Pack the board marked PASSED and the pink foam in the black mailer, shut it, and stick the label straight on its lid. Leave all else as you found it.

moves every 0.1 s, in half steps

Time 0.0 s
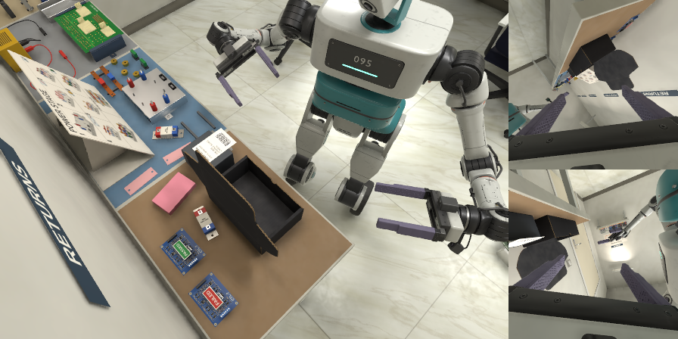C560 R495678420549507413581459542128e511713520 L567685330403507525475458413128e661716373

hold
R500496500 L500496500
R500484500e500484500 L500482500e500484500
R500466500e500466500 L500466500e500466500
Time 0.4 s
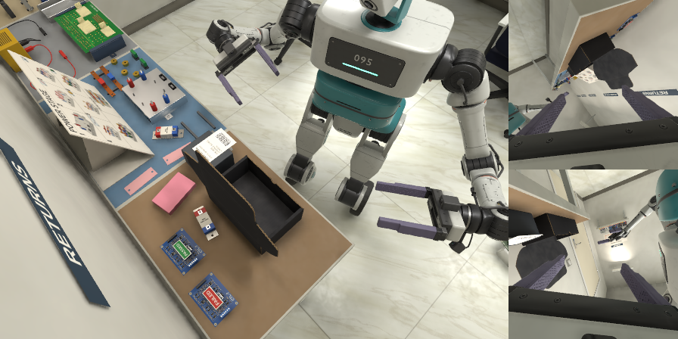C560 R495675420549507413581459542128e510711520 L567682330403507525475458413128e661715372

R500454500e497456500 L500454500e501456499
R500450500e494456500 L500452500e501456496
R500454500e496458499 L500454500e500458497
R500458500e499460499 L500458500e500460500
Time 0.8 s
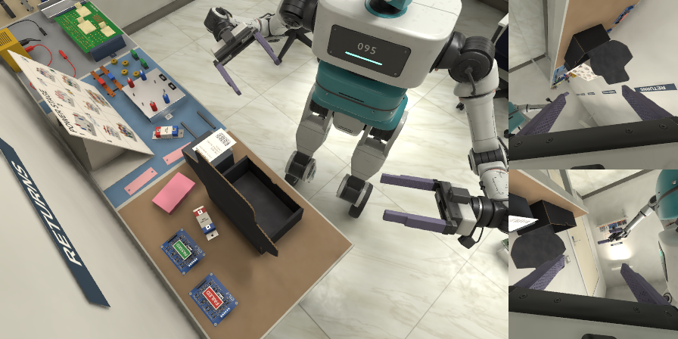C560 R495665420549507413581459542128e509702521 L567672330403507525475458413128e661705372

R500460500e500460500 L500460500e500460500
R500462500e503460500 L500462500e499462501
R500464500e503460500 L500462500e499460501
R500468500e507462498 L500468500e500462506
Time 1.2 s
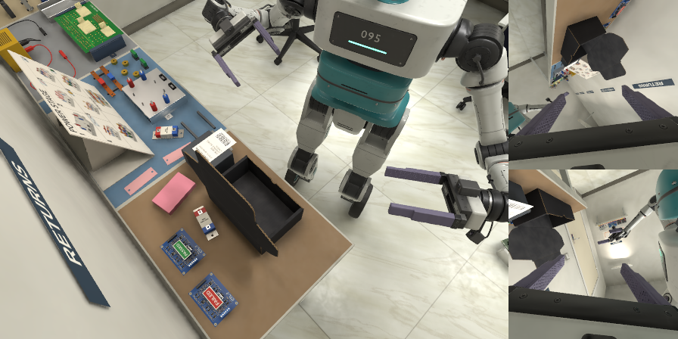C560 R495656420549507413581459542128e509693521 L567663330403507525475458413128e661696372

R500482500e508472500 L500482500e500472506
hold
hold
hold
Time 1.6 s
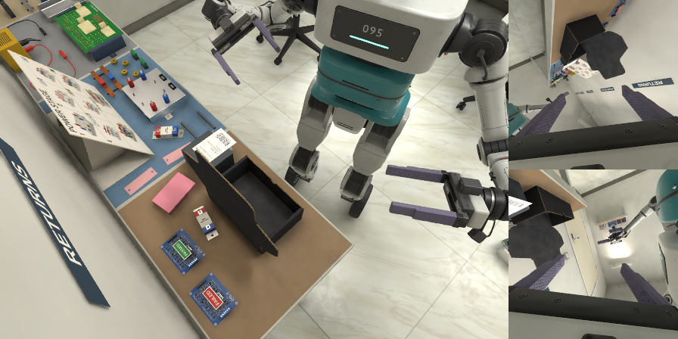C560 R495655420549507413581459542128e511689520 L567662330403507525475458413128e661693373

hold
R500498500
R502480489496498496463 L491494495512496505460
R504446466488496487500 L474482487533490511460
R507414450480492477500 L465474482549486517460
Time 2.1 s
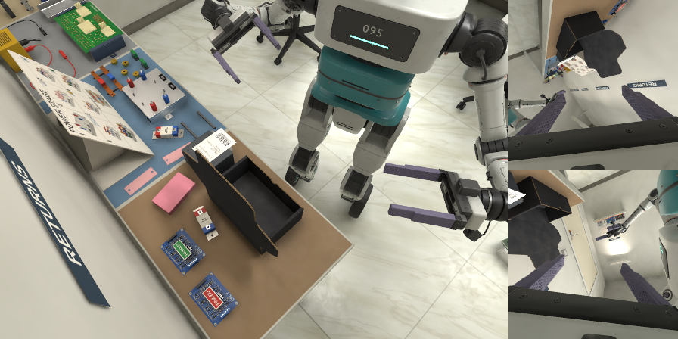C560 R496649416550501414578458545127e507690518 L565660329402500522479468408128e660695374

R510392444476488470500 L466472478554484521500
R513382447477486466500 L473470473552486523460
R513376453478484462500 L479468473552490523460
R513374458481482459500 L483470471552490523500
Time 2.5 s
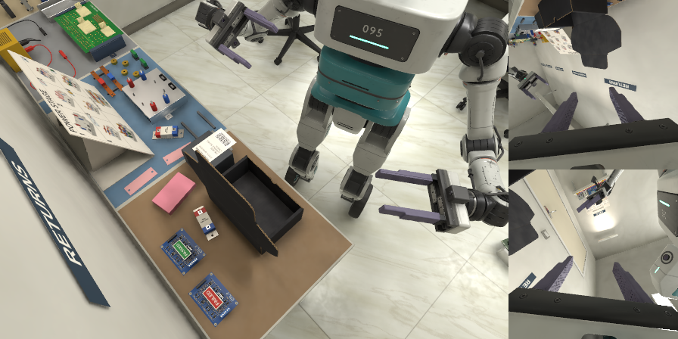C560 R498624405557474422561449561091e490690507 L558653323403478508491505401062e654700379

R511372461485478457500 L488470468551492524500
R506372463487476454500 L492468466551494527500
R498374460491476449500 L495468463551494527500
R490380457500476446500 L501470463550496528500
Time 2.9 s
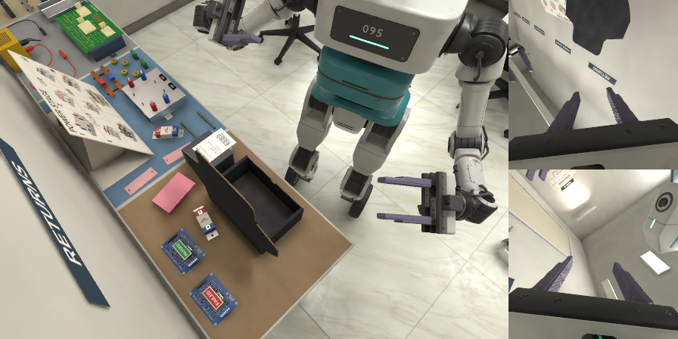C560 R500596396556448436528439574091e473686490 L556646316409460490491542410061e648703384

R484388451505476446500 L506470463548496530500
R477400439511480446500 L509472463550498531500
R466414427517482445500 L513474461549500533500
R455430415521488446500 L518476459546500533500
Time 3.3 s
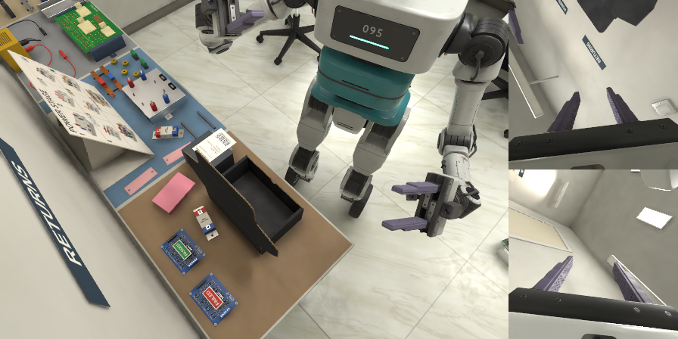C560 R495574383542432439489430570091e460674475 L558640307420447471479569431061e642706388

R444450404527494446500 L520478459544502534500
R430472398531502447500 L523480459546502536500e470508516
R416494396535510451500 L523482459545502537500e472506513
R404516403539518457500 L526484459543504539500e479504508
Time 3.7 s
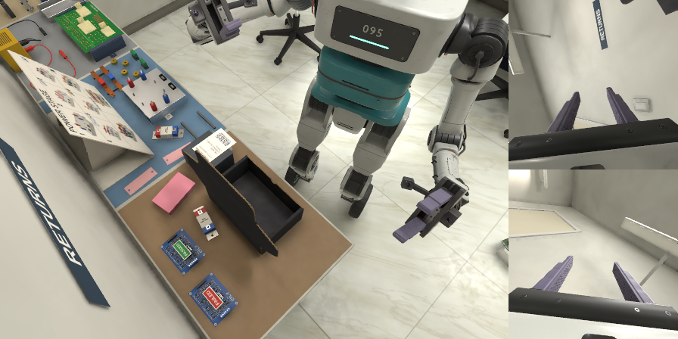C560 R481567361516436425461426555091e452656468 L563636298435440453457580458061e637707391

R393536415539524462500 L527488457543506539500
R388554427540528464500 L527492460543506539500
R388568440543530466500 L525496460542506537500
R391580457545530471500 L525500460542506537500
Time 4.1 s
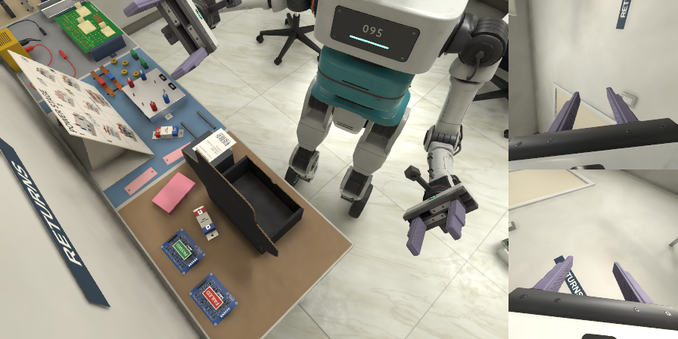C560 R457577345485461409449424541091e448640469 L569634289450442436432572487061e635708391

R399590469547528475500 L522504461542508537500
R410598481550526477500 L518508462543510539500
R423604493553522477500 L512512465543510536500
R439606505554518479500 L503516470546512533500
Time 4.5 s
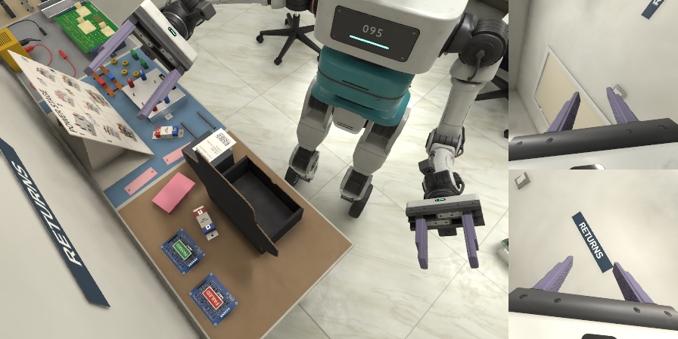C560 R437598340463500407442422523091e448631469 L573635281460453421414550513061e635707387

R457606515556512480500 L493522472548514530500
R476602527557504481500 L483528480549516523500
R493596534557498481500 L472534489550518516500
R511586542554492481500 L463540502551522506500
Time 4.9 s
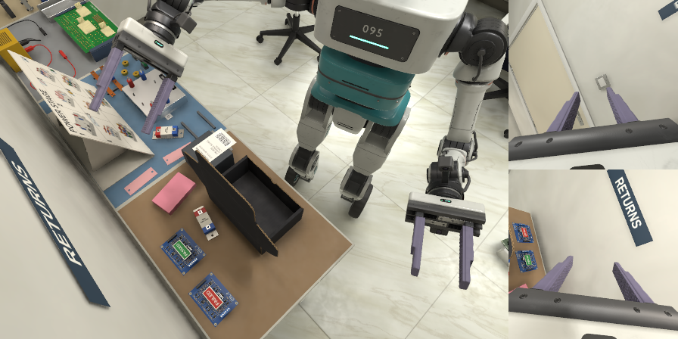C560 R430620346462543418431428493091e448627467 L569641276457477413410523538061e640702378

R528578547554486481500 L457546518552526496500
R543564554551478482500 L458550535547526483500
R554548556549472482500 L465554549544528472500
R545530546536476487500 L478556561538528464500
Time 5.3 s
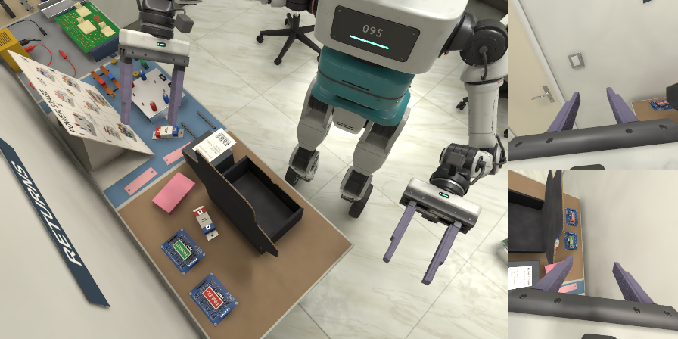C560 R439635357482576437427447457091e448624463 L560652283440513421422514561061e650692364

R522512520517490493500 L495554568532528459500
R504504504 L511552572527528455500
R500502500501500499500 L525550574523528453500
L540546573519528452500
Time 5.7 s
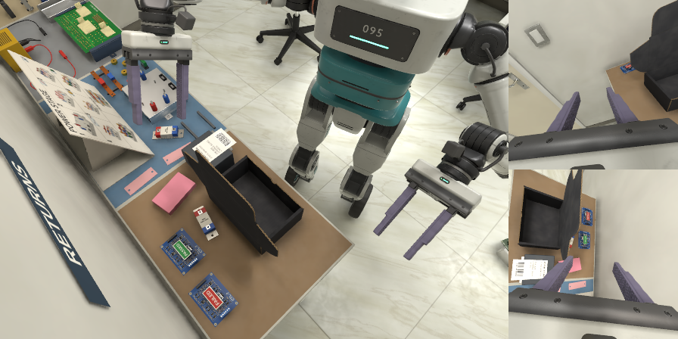C560 R442636360488581442428453450091e449623462 L562664299437549440443522579061e660679356

L549540568516526452500
L543528551512520465500
L520512523506510484500
hold
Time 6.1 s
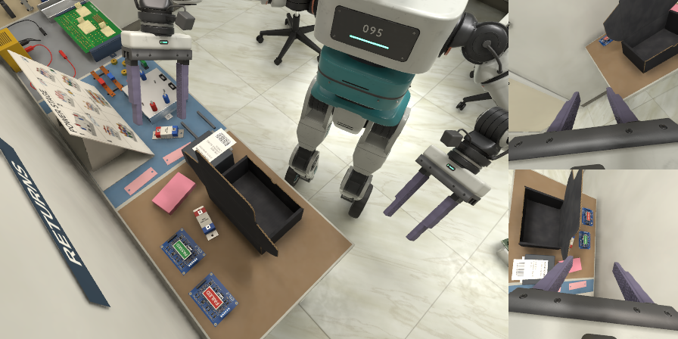C560 R442636360488581442428453449091e449623462 L571670310444568453461528588061e666671352

L499500499
hold
L500500500
B501500500
B509500502
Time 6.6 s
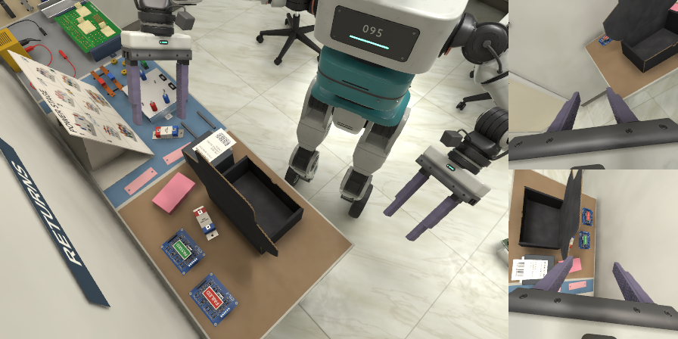C560 R442636360488581442428453450091e449623462 L570670309444568453461528588061e665671352

B524500507
B539500511
B549501513
B551501513
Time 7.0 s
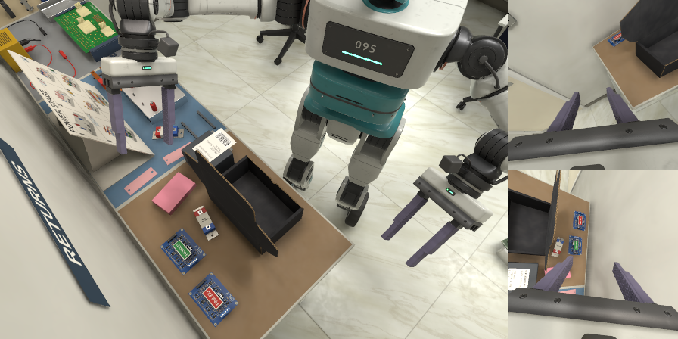C560 R436637339490581442429453447091e441623445 L566670293446568451458528586061e661671342

B547501512
B536500510
B520500506
hold
